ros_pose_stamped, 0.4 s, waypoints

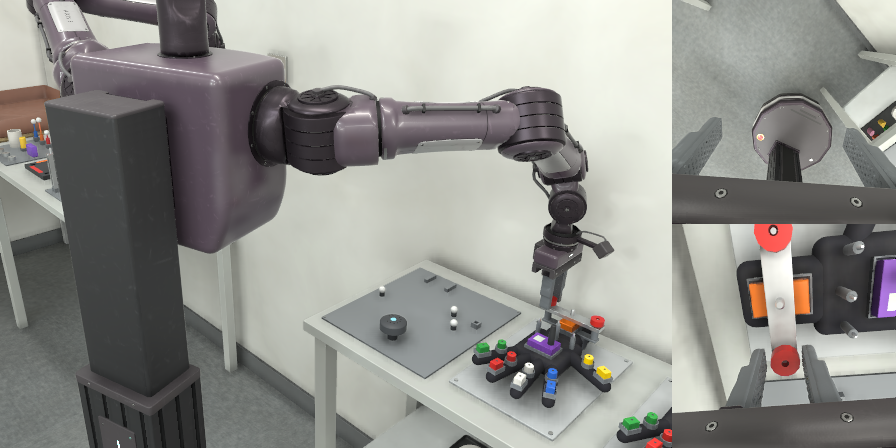R 499 -507 91, 0 0 -100, -96 27 0, 32. L 424 286 315, 0 0 -100, 39 -92 0, 110. Base. Camera -679 -684 747, 79 45 -41, 50 -87 1
right_pose: {position: {x: 0.4993, y: -0.5069, z: 0.0908}, orientation: {x: -0.604, y: 0.797, z: 0.000, w: 0.001}}
right_gripper: {position: 0.0317}
left_pose: {position: {x: 0.4241, y: 0.2862, z: 0.3148}, orientation: {x: 0.980, y: 0.198, z: -0.001, w: 0.002}}
left_gripper: {position: 0.1100}
base: {forward: 0.0000, left: 0.0000, turn_left: 0.000}

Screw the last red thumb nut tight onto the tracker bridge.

right_pose: {position: {x: 0.4985, y: -0.5077, z: 0.0906}, orientation: {x: -0.605, y: 0.796, z: 0.001, w: 0.000}}
right_gripper: {position: 0.0000}
left_pose: {position: {x: 0.4239, y: 0.2860, z: 0.3148}, orientation: {x: 0.980, y: 0.198, z: -0.002, w: 0.002}}
